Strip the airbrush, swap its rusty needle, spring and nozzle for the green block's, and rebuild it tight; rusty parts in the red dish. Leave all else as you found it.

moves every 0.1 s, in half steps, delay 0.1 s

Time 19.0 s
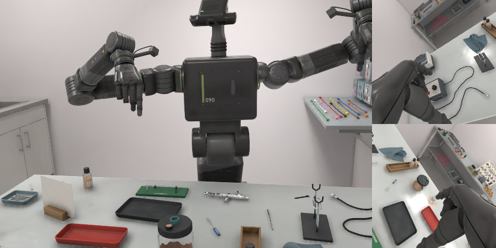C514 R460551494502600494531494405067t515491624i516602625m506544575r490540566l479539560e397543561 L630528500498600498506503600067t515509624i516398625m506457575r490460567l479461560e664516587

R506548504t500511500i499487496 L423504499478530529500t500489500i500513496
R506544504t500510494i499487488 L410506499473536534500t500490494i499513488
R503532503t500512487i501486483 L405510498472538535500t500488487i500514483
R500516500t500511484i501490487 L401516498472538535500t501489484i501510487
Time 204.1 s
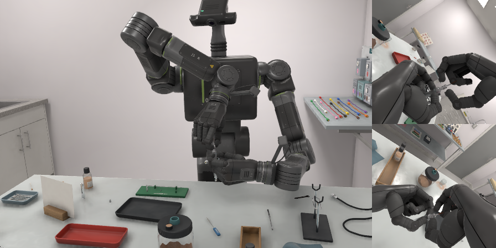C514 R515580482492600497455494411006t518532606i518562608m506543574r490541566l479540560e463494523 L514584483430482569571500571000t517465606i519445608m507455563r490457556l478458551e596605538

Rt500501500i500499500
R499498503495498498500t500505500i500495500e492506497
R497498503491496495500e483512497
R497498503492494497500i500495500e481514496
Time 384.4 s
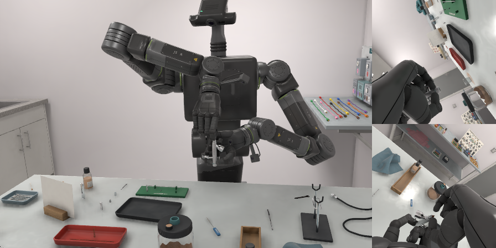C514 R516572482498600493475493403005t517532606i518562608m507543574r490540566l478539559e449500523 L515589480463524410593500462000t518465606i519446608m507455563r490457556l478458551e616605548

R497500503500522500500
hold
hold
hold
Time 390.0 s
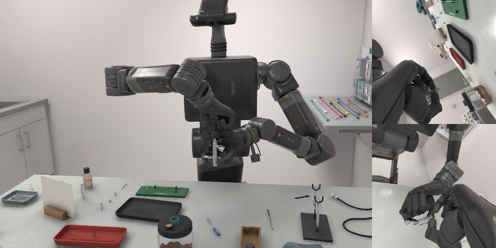C514 R517572482503600502578496563006t518530608i518560608m507543569r491541562l479540556e443530515 L515589480463524410593500462000t518465606i519445608m507455563r490457556l478458551e616605548

R498498501498610496500
R500496500499604498500r499500502e442440552
R501496502499590498500e469424544
R501496502497576499500r500500502
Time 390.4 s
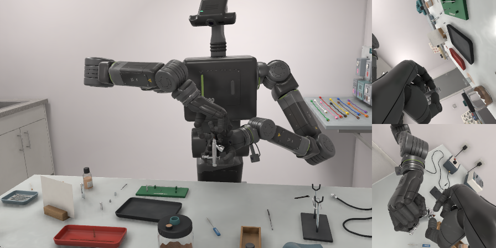C514 R516573482504600498599496490005t518532607i518562608m506543573r490541564l478539559e427522526 L515589480463524410593500462000t518465606i519445608m507455563r490457556l478458551e616605548

R501498502499568498500r500499501
R502496504499566498500r500499501
R502498504499566498500
R502498504499564498500e524460505
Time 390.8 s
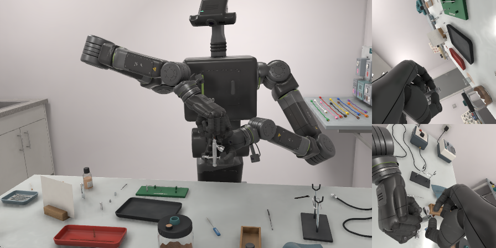C514 R516572482503600495582495442005t518532607i518562608m506543574r490540566l478539559e427507532 L515589480463524410593500462000t518465606i519445608m507455563r490457556l478458551e616605548

R499498503500566500500e516502486
R498498501500582500500e520532467
R497498499497598499500
R500496500497608499500
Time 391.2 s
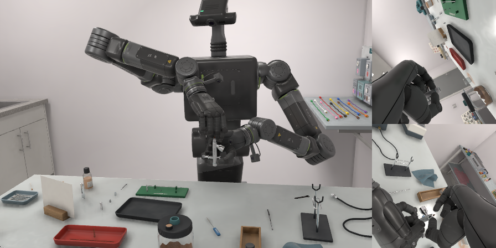C514 R516573482501600494544495410005t518532607i518562608m506543574r490540566l478539559e431504530 L515589481463524410593500462000t518465606i519445608m507455563r490457556l478458551e616605548

R503494503497610499500
R502496505498594501500
R502498504498574501500
R499500503500544500500
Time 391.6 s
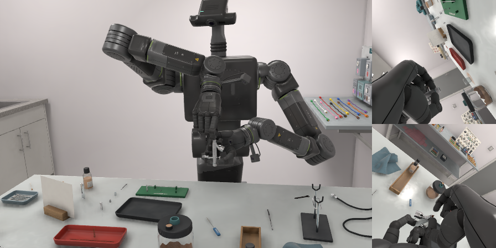C514 R516572482497600493473493404005t518532607i518562608m506543574r490540566l478539559e449502522 L515589480463524410593500462000t518465606i519445608m507455563r490457556l478458551e616605548

R497500503
hold
hold
hold
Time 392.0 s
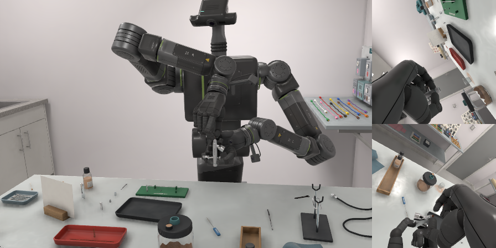C514 R516572482496600494455493411005t518532607i518562608m506543574r490540566l478539559e455502521 L515589480463524410593500462000t518465606i519445608m507455563r490457556l478458551e616605548

R501496502501502502500t500504500i500495500
hold
Rt500504500i500494500
R501498502i501494500
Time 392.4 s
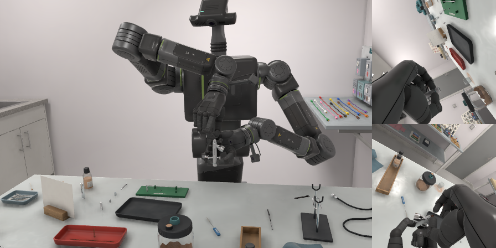C514 R516572482495600494454493411001t518535607i518559608m506543574r490540566l478539559e455501521 L515589480463524410593500462000t518465606i519445608m507455563r490457556l478458551e616605548

R501498502500498500500i501494500
R499498503500496500500t500501500i501495499
R498498501500492500500t500502500
R498498501500488500500t500504500
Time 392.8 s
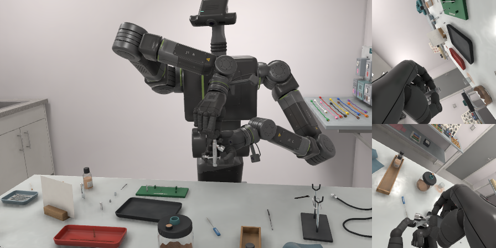C514 R516572482495600494455493411000t518537607i519553609m506543574r490540566l478539559e455501521 L515589480463524410593500462000t518465606i519445608m507455563r490457556l478458551e616605548

R499498503500478500500t500504500e481498506
R499498503500466500500t500501499i500498499
R501498502500450500500t500501498i500496498m500500498r500501498l501500498
R499500503502436499500m500500497r500500497e435514520
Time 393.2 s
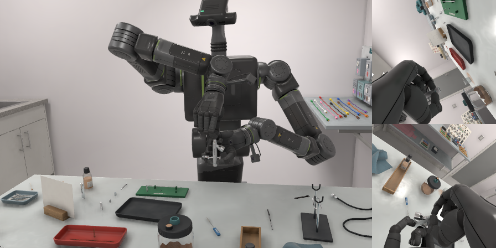C514 R516572482496600494470493405000t518539607i519553608m506543574r490540566l478539559e451501522 L515589480463524410593500462000t518465606i519445608m507455563r490457556l478458551e616605548

R498498501502428499500t500503498i501496498m500500497r500500497l501500497
R498498501500426500500m500500497r500500497
R501498502500428500500m500500497l500501498e436524524
R503498501502428499500r500501498l500501498
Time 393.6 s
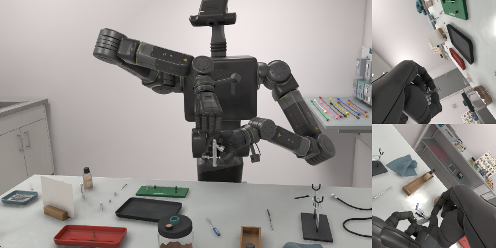C514 R516572482499600494518494402000t517538607i519551608m506543570r490540563l479539557e437505526 L515589480463524410593500462000t518465606i519445608m507455563r490457556l478458551e616605548

R503498501502428499500
R501498502500426500500
R501498502500426500500
R503498501500428500500
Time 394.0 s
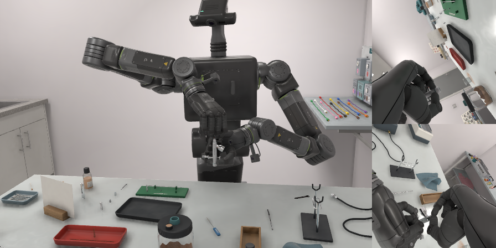C514 R516572482502600495564495424000t517538607i520551608m506543568r490541561l479540555e427511530 L515589480463524410593500462000t518465606i519445608m507455563r490457556l478458551e616605548

R503498501500428500500
R501498502500426500500
R502498504500426500500e513552475
R503498503501424502500
